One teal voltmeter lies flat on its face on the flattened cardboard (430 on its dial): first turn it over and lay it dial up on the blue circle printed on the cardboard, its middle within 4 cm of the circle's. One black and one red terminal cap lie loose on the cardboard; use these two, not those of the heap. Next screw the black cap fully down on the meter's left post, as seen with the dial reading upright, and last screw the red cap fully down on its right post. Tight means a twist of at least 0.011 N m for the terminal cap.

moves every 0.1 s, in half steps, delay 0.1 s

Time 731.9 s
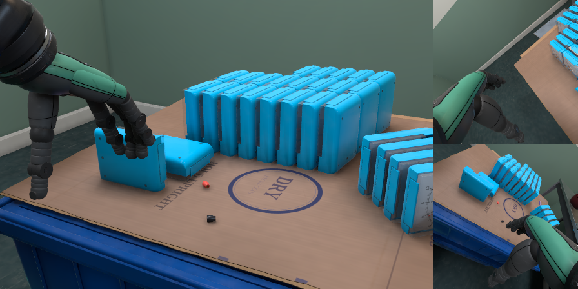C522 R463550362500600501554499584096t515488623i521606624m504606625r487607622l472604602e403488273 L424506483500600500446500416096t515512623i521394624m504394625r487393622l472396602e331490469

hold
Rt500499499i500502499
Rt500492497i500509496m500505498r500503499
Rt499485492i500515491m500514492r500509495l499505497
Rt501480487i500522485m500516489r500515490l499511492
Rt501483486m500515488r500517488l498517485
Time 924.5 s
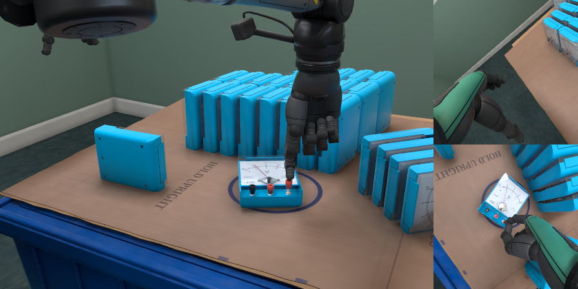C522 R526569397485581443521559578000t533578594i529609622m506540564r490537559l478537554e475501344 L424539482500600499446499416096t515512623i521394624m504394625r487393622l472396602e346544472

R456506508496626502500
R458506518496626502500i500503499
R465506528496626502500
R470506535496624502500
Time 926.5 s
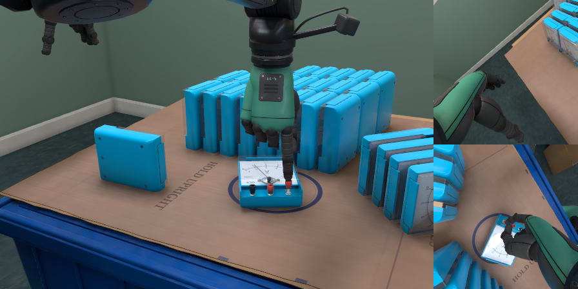C522 R524568422512580559484560422000t533578594i529611620m506540564r490537559l478537554e475497348 L424539483500600499446499416096t515512623i521394624m504394625r487393622l472396602e346545472

R497486497503494500500i500501500
R483484492501452499500i499498501
R470486485500406500500
R465494475500382500500
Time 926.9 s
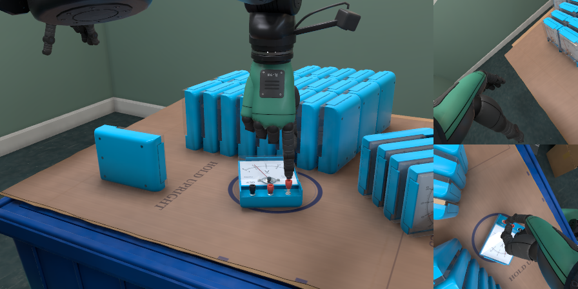C522 R522566421499580561502561420000t533578594i529611621m506540564r490537559l478537554e474498343 L424538483500600499446499416096t515512623i521394624m504394625r487393622l472396602e346544472

R470498471500378500500
R475502465500376500500
R482500461500376500500
R492502456499376501500
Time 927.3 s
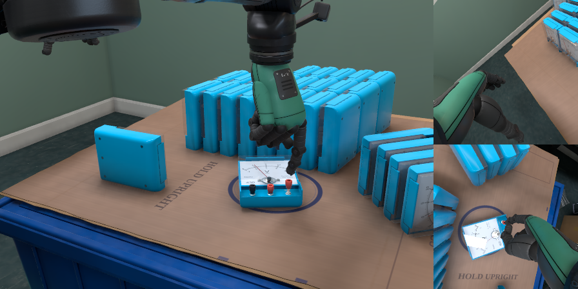C522 R514566414454580539562560450000t533578594i529610621m506540564r490537559l478537554e473501337 L424538483500600499446499416096t515512623i521394624m504394625r487393622l472396602e346545472

R503500456499376501500
R512500459500376500500e504504504
R519500463500376500500e504504510
R527502468500376500500
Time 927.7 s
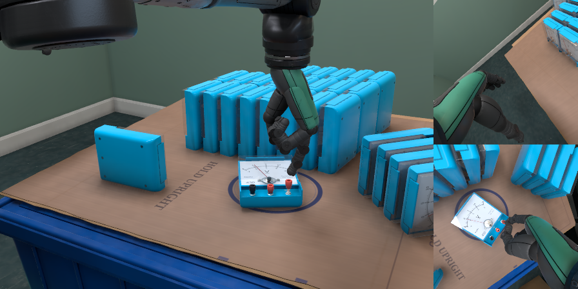C522 R515566404441580489578560516000t533578594i529610621m506540564r490537559l478537554e473502338 L424538483500600499446499416096t515512623i521394624m504394625r487393622l472396602e346544472

R535500475500376500500
R538500483500376500500
R539500491501376501500
R542500502503374500500
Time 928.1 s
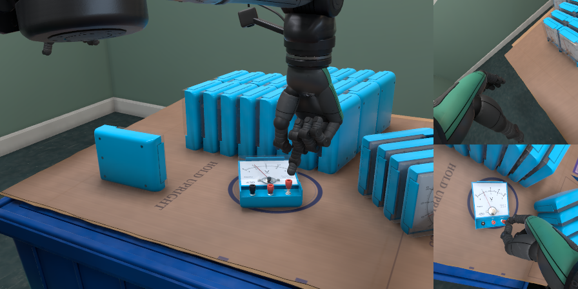C522 R523566397471580447538560570000t533578594i529610621m506540564r490537559l478537554e475500345 L424539483500600499446499416096t515512623i521394624m504394625r487393622l472396602e346544472

R543500510503374500500
R537500519501376499500
R533502526500376500500
R526500533500376500500
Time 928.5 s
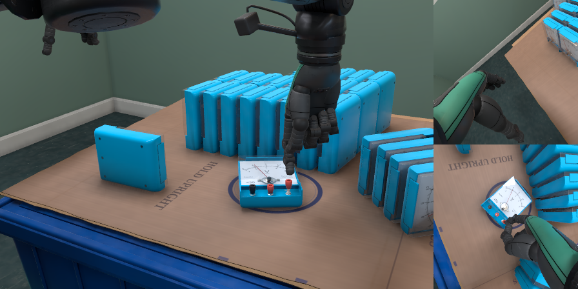C522 R534566400522580445470560575000t533578594i529610621m506540564r490537559l478537554e476499353 L424539483500600499446499416096t515512623i521394624m504394625r487393622l472396602e346544472

R518500539500376500500
R508500541501376499500
R500500541503376500500e501508496
R490500540501376501500
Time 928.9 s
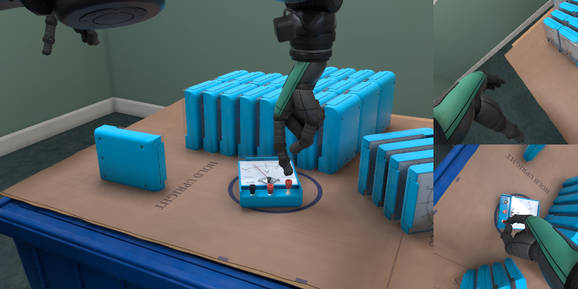C522 R538567410558580482424561525000t533578594i529610621m506540564r490537559l478537554e476500355 L424539483500600499446499416096t515512623i521394624m504394625r487393622l472396602e346544472

R483500539500376500500
R475498535500376500500
R470500526500384500500
R478500515500426500500
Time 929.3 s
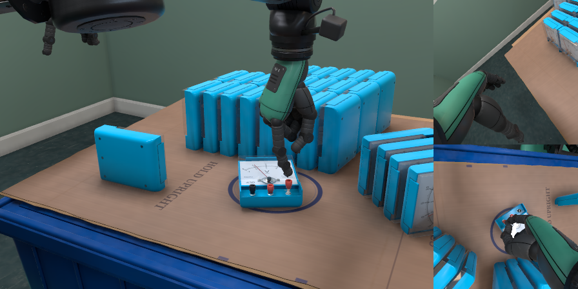C522 R533567420548579538437561451000t533578594i529610621m506540564r490537559l478537554e476500352 L424539483500600499446499416096t515512623i521394624m504394625r487393622l472396602e346544472

R492500506500470500500
hold
hold
R500510500499502501500
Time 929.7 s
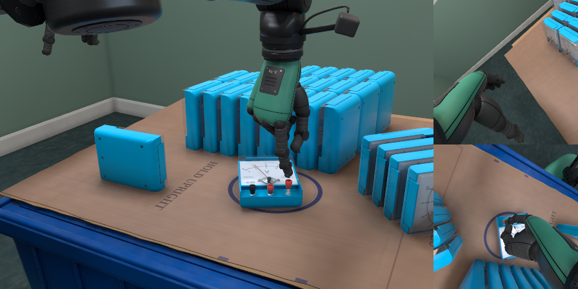C522 R531567421542579544445561443000t533578594i529610621m506540564r490537559l478537554e476500351 L424539483500600499446499416096t515512623i521394624m504394625r487393622l472396602e346544472

R503518500499510501500
R515516493499550501500
R529508481500594500500
R532508469499620499500
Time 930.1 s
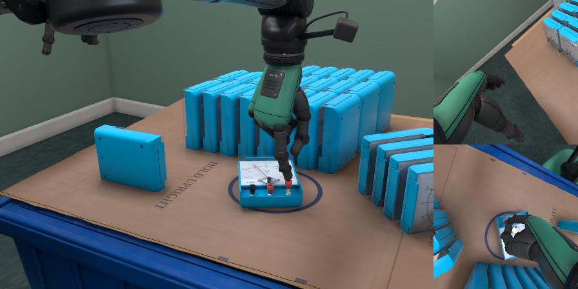C522 R534569420550580532432559456000t533578594i529609622m506540564r490537559l478537554e476500355 L424538482500600499446499416096t515512623i521394624m504394625r487393622l472396602e346544472

R527506463500626497500
R517506456500626497500
R509506453500626497500i500502499e500508494
R497506453498626496500
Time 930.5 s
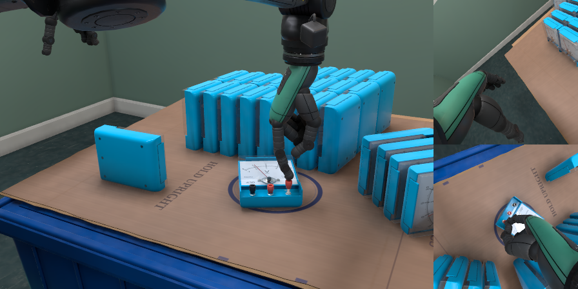C522 R538569410556581482423559523000t533578594i529608622m506540564r490537559l478537554e476501358 L424539483500600499446499416096t515512623i521394624m504394625r487393622l472396602e346544472

R489506454498626496500i500503499
R478506457498624496500
R471506461497624497500
R464506471497626497500i500503499
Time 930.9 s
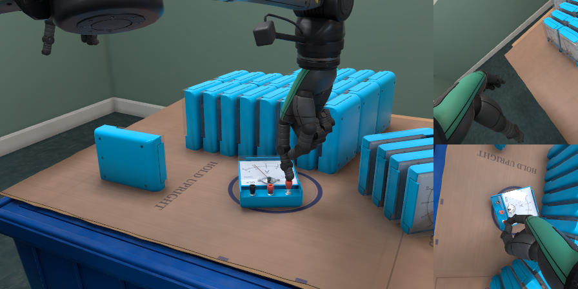C522 R534569400523581445469559574000t533578594i528608622m506540564r490537559l478537554e476500352 L424539483500600499446499416096t515512623i521394624m504394625r487393622l472396602e346544472

R458506480496626499500i500504499
R454506490496626499500
R453506497496626499500
R455506510496626499500e493512458
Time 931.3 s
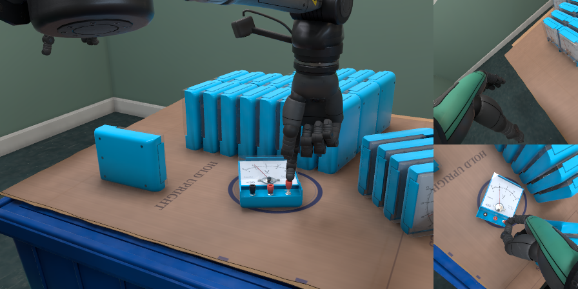C522 R522569397466581451545559567000t533578594i528610622m506540564r490537559l478537554e474500342 L424539482500600499446499416096t515512623i521394624m504394625r487393622l472396602e346544472

R458506518494626500500i501504498
R465506528496626502500
R471506533496624502500
R481506540496624502500
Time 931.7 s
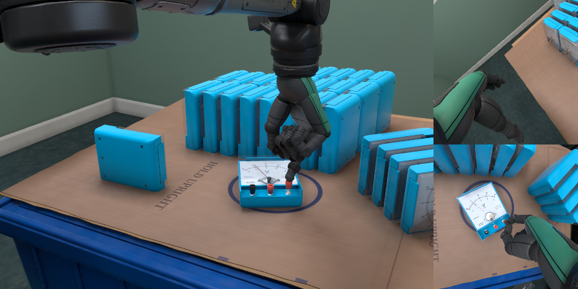C522 R514569405441581495580559509000t533578594i529610621m506540564r490537559l478537554e473502336 L424538483500600499446499416096t515512623i521394624m504394625r487393622l472396602e346544472

R488506544497626503500i500503499
R498506545499626501500
R508506544499626501500e508492524
R521508539500626503500i500502499
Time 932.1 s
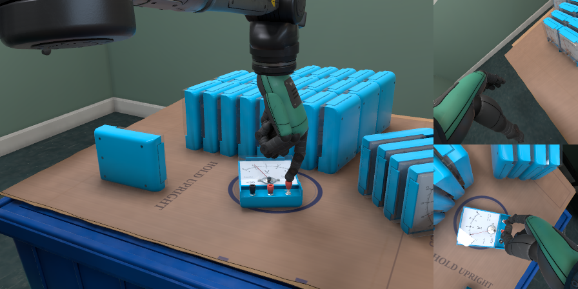C522 R514569416458581542558559444000t533578594i529611621m506540564r490537559l478537554e473501339 L424538482500600499446499416096t515512623i521394624m504394625r487393622l472396602e346544472

R528508535500626503500i500501499
R536508526500626503500
R539506520501618501500
R527506509501576501500i499501500
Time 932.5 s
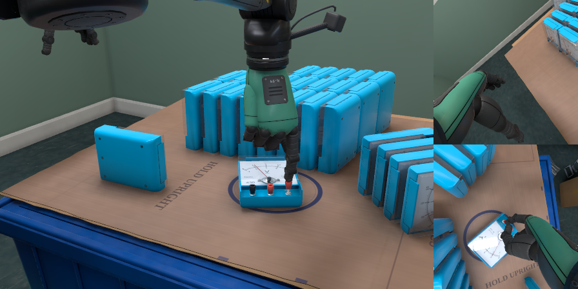C522 R522569422499581559502559419000t533578594i529610621m506540564r490537559l478537554e475497347 L424539482500600499446499416096t515512623i521394624m504394625r487393622l472396602e346544472

R511506503501532501500
hold
hold
R500502500i500501500
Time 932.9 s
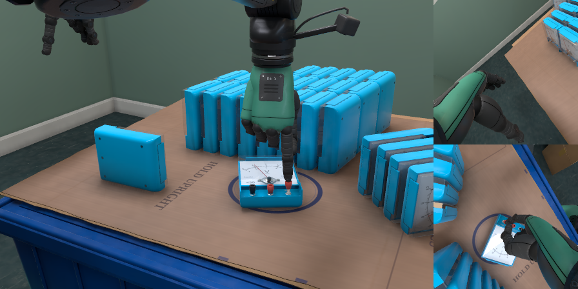C522 R524569423513581558483559421000t533578594i529610621m506540564r490537559l478537554e475496349 L424538482500600499446499416096t515512623i521394624m504394625r487393622l472396602e346544472

R499498499
R499492499
R497486497503492500500
R484484493503452500500i500499500
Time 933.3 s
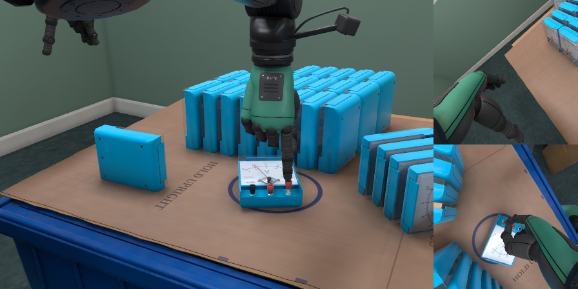C522 R524567422511580558485560421000t533578594i529611621m506540564r490537559l478537554e474496348 L424539483500600499446499416096t515512623i521394624m504394625r487393622l472396602e346544472

R470488485501406501500
R464494477501382501500
R468498470501376501500
R476500464501376501500e496522469
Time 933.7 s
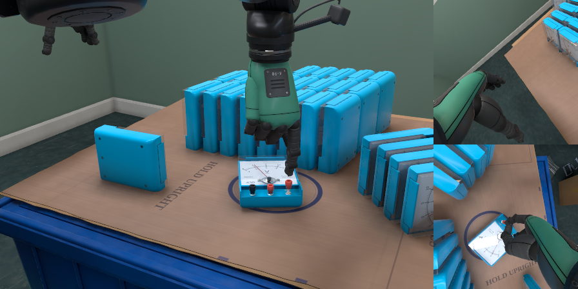C522 R517566419474580555534560428000t533578594i529610621m506540564r490537559l478537554e474499340 L424538482500600499446499416096t515512623i521394624m504394625r487393622l472396602e346544472

R482500461499376501500e497518477
R493502458499376501500e498514487
R502498458501376501500
R512500459501376501500
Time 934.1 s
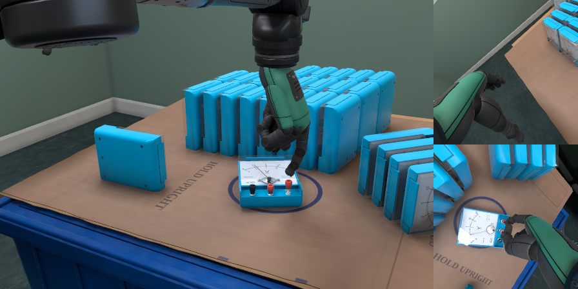C522 R514566409441580515577560480000t533578594i529610621m506540564r490537559l478537554e473502337 L424539483500600499446499416096t515512623i521394624m504394625r487393622l472396602e346545472

R517500461501376501500
R527502468500376500500
R533502474501376501500
R538500483501376501500
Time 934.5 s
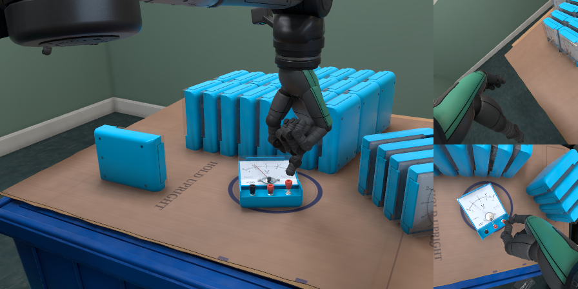C522 R519566400451580465565560547000t533578594i529610621m506540564r490537559l478537554e474500341 L424538482500600499446499416096t515512623i521394624m504394625r487393622l472396602e346544472

R541500492501376501500
R542500502503376500500
R541500509503376500500
R537500519501376501500
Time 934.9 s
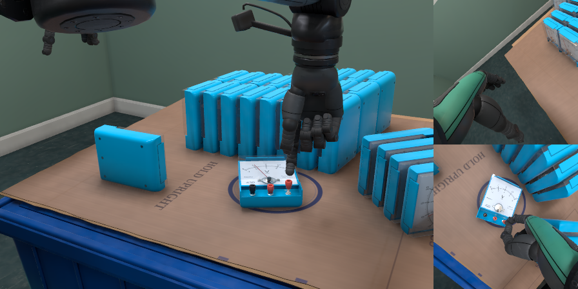C522 R530566398502580440496560580000t533578594i529610621m506540564r490537559l478537554e475499350 L424539483500600499446499416096t515512623i521394624m504394625r487393622l472396602e346544472

R533502526500374500500
R525502535501374501500
R518500536503376500500e503510514
R508500541503376500500
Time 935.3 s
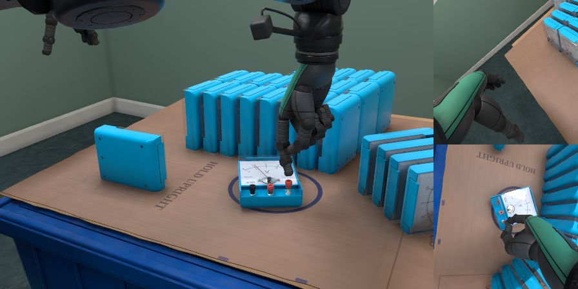C522 R537567405543580458441560554000t533578594i529610621m506540564r490537559l478537554e476500356 L424539483500600499446499416096t515512623i521394624m504394625r487393622l472396602e346544472

R501500540501376501500
R491500541501376501500
R484500540501376501500
R475500535500376500500
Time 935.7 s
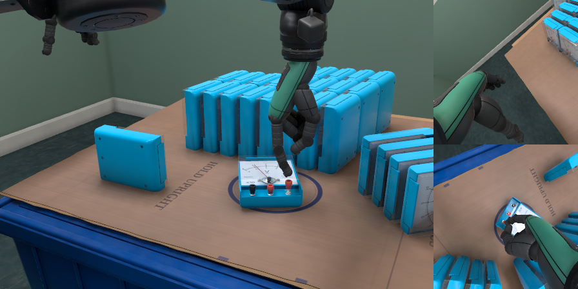C522 R536567416558580514422560481000t533578594i529610621m506540564r490537559l478537554e476500355 L424539483500600499446499416096t515512623i521394624m504394625r487393622l472396602e346544472

R471498528500386500500
R478500515501426501500
R492500506501470501500
R499500501
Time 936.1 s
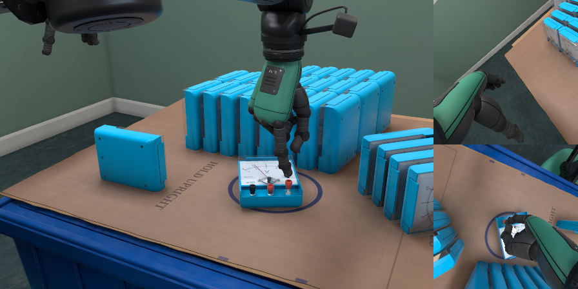C522 R531567421543580543443560444000t533578594i529610621m506540564r490537559l478537554e476500351 L424539483500600499446499416096t515512623i521394624m504394625r487393622l472396602e346544472

hold
R499500499
R500508500
R503518500499508499500
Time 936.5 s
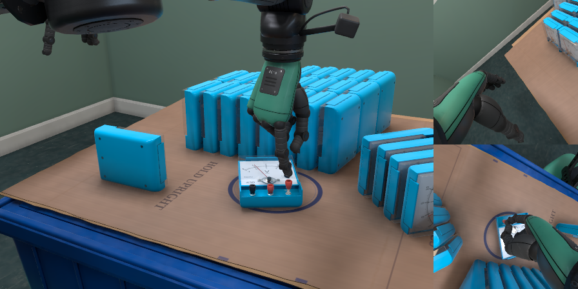C522 R531567421542580543443560444000t533578594i529610621m506540564r490537559l478537554e476500352 L424539483500600499446499416096t515512623i521394624m504394625r487393622l472396602e346544472

R515516493499548499500
R528508479499594499500
R532508469500618500500
R527508463501624499500
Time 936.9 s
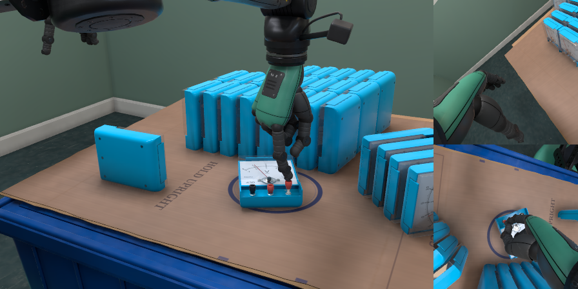C522 R535569418556580520425560471000t533578594i529608622m506540564r490537559l478537554e476500357 L424538482500600499446499416096t515512623i521394624m504394625r487393622l472396602e346544472

R517506456500626497500
R509506453498626496500i499503499e500510494
R499506452498626496500e501508484
R487506452498626496500i499504499
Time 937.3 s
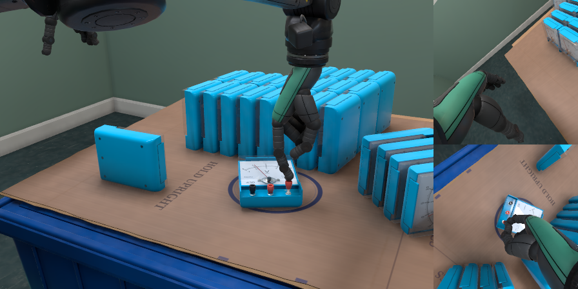C522 R538569407551580470430559539000t533578594i529607622m506540564r490537559l478537554e476501357 L424538483500600499446499416096t515512623i521394624m504394625r487393622l472396602e346544472

R478506457498626496500i500504499
R471506461498626496500i500505499
R464506471497626497500i501505498
R458506480496624499500i501505498
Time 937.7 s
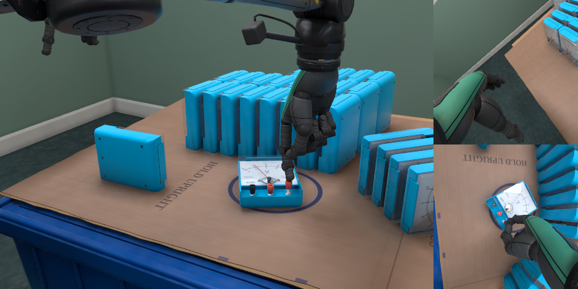C522 R530569398503581441495559580000t533578594i528609622m506540564r490537559l478537554e475500350 L424539483500600499446499416096t515512623i521394624m504394625r487393622l472396602e346544472

R454506490494624497500
R455506498494626497500i501505498
R455508510496626499500
R458508518497626500500i501504498
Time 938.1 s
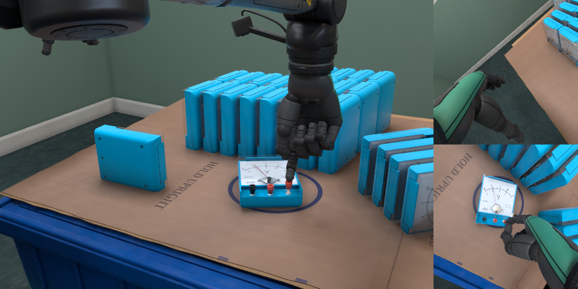C522 R519569399457581459558559556000t533578594i528610621m506540564r490537559l478537554e474501340 L424538482500600499446499416096t515512623i521394624m504394625r487393622l472396602e346544472

R464508526496626502500
R471508533496626502500e500510486
R481508540497626503500
R490508543497626503500i501503499
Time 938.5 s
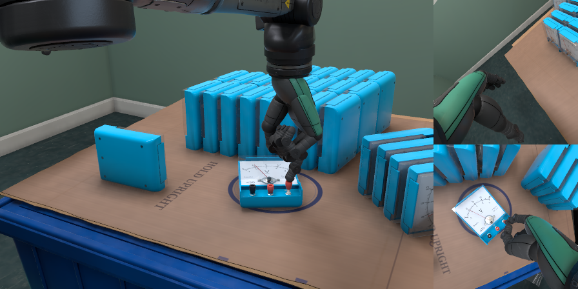C522 R513569406441581501581559499000t533578594i529611621m506540564r490537559l478537554e473503336 L424539483500600499446499416096t515512623i521394624m504394625r487393622l472396602e346544472

R500508544497624503500
R508508544499624501500
R518508539500626503500
R528508535500626503500i500502500
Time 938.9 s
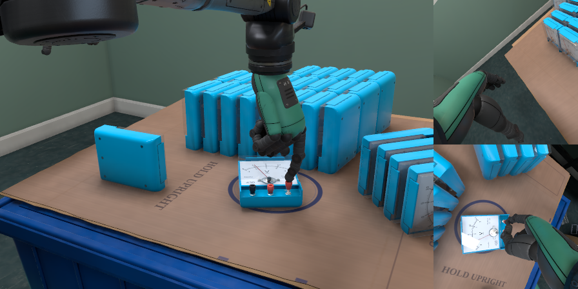C522 R515569418469581550544559433000t533578594i529611621m506540564r490537559l478537554e474499340 L424538482500600499446499416096t515512623i521394624m504394625r487393622l472396602e346544472

R536508526500626503500e507486542
R539508517501618501500e507492542
R527508509501576501500i500504499e505500527
R511508503501532501500i500504498e502504510
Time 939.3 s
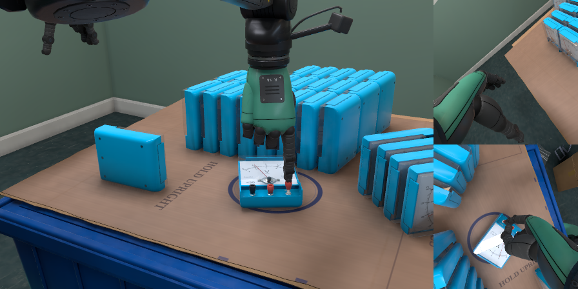C522 R523569423510581558489559420000t533578594i529611622m506540564r490537559l478537554e475497349 L424539483500600499446499416096t515512623i521394624m504394625r487393622l472396602e346544472

R503508500i500502499e500502500
Ri499501499
Ri499503498
Ri499504497
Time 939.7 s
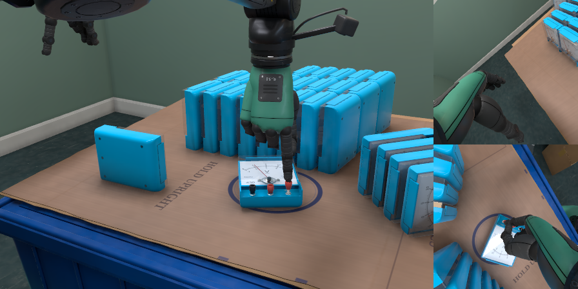C522 R524569423513581557484559421000t533578594i529609623m506540564r490537559l478537554e475497349 L424538483500600499446499416096t515512623i521394624m504394625r487393622l472396602e346545472

Ri499504497
R500504500i500505496
R499502499
R500498497i500504496
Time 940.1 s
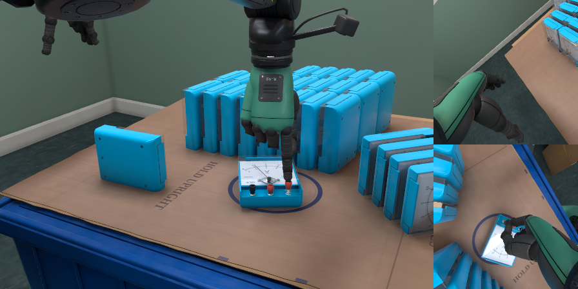C522 R524569423513581557484559421000t533578594i529610622m506540564r490537559l478537554e475497349 L424538482500600499446499416096t515512623i521394624m504394625r487393622l472396602e346545472

R500490497i499503496
R491484495503474500500i499503496
R474484489501428501500i500497502
R466490481501392501500i501501502
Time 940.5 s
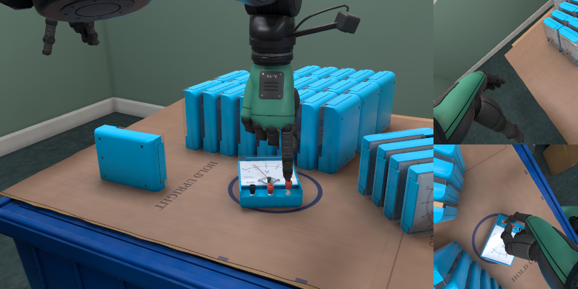C522 R522567421499580560501560420000t533578594i528613618m506540564r490537559l478537554e474497345 L424538483500600499446499416096t515512623i521394624m504394625r487393622l472396602e346545472

R467496474501378501500i500497504
R472500468500376503500i500497502
R478502462500376503500
R486500459500376500500
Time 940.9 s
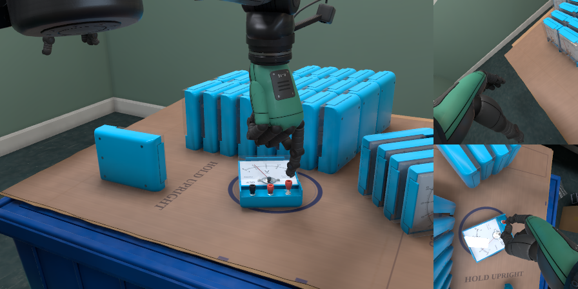C522 R515566416458580543556560442000t533578594i529610621m506540564r490537559l478537554e473500338 L424538483500600499446499416096t515512623i521394624m504394625r487393622l472396602e346545472

R497500456500376500500
R507500457500376503500
R516502460500376503500
R522500465501376501500e507502515
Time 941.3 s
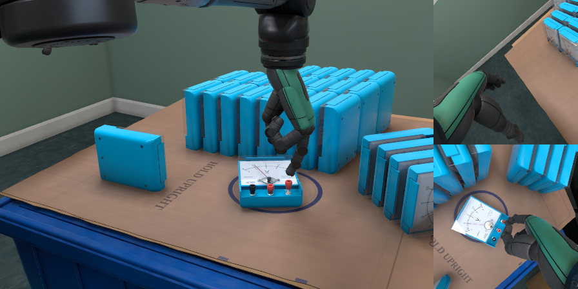C522 R514566405440579495579561506000t533578594i529610621m506540564r490537559l478537554e473501338 L424538483500600499446499416096t515512623i521394624m504394625r487393622l472396602e346545472

R530500471500376500500
R536500476500376500500
R541500486501376501500
R542500496501374501500
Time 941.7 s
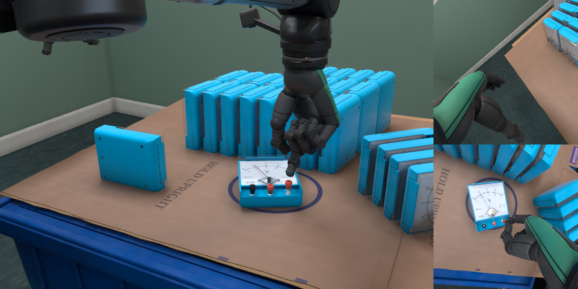C522 R522567398465579450546561565000t533578594i529610621m506540564r490537559l478537554e475500344 L424539482500600499446499416096t515512623i521394624m504394625r487393622l472396602e346544472

R543502507501374501500
R539502515501376501500
R536500523501376501500
R529500530501376501500
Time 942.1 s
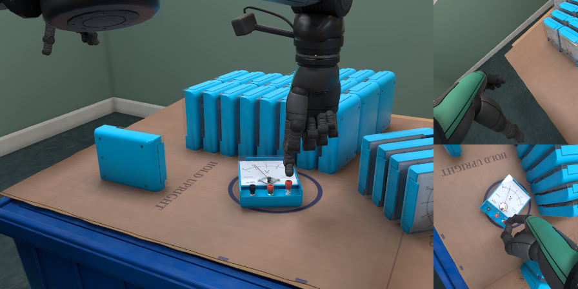C522 R532567399515580441479561577000t533578594i529610621m506540564r490537559l478537554e476499353 L424539483500600499446499416096t515512623i521394624m504394625r487393622l472396602e346544472

R524500536501376501500
R512500539501376501500
R505500541501376501500
R495502543501376501500
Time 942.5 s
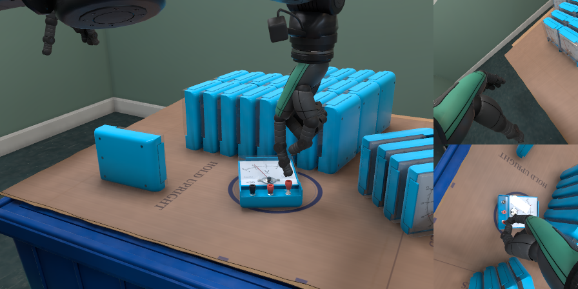C522 R538567408555580475427560533000t533578594i529610621m506540564r490537559l478537554e476499357 L424539483500600499446499416096t515512623i521394624m504394625r487393622l472396602e346544472

R487502540501376501500e501510487
R478500535501376501500
R471500528501376501500
R474498522500402500500
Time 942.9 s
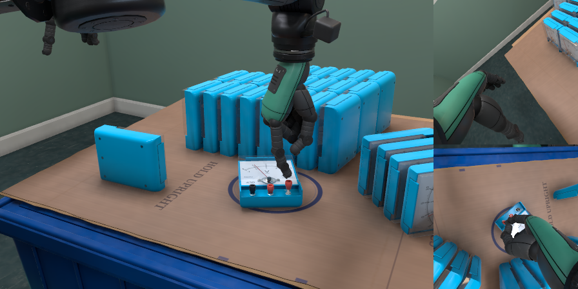C522 R534567418554580526428560465000t533578594i529610621m506540564r490537559l478537554e476501353 L424539483500600499446499416096t515512623i521394624m504394625r487393622l472396602e346544472

R485498513500450500500
R496500504
hold
hold
